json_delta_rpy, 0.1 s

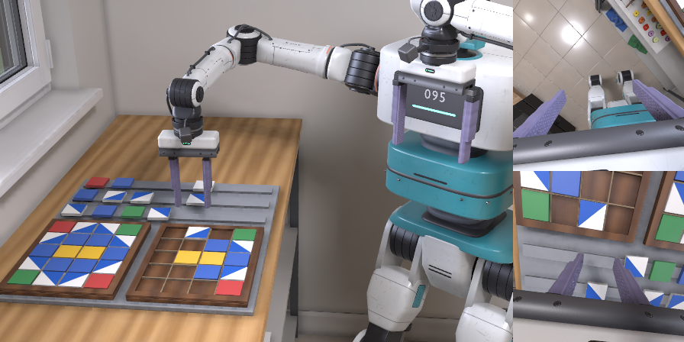R 457 -421 66, 0 0 -100, 60 -80 0, 57. L 295 79 283, 0 0 -100, 0 -100 0, 128. Base. Camera 1394 681 787, -66 -63 -41, -68 73 -2

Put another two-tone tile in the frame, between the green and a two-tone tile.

{"right": {"position": {"x": 1.6, "y": -22.6, "z": 0.0}}}
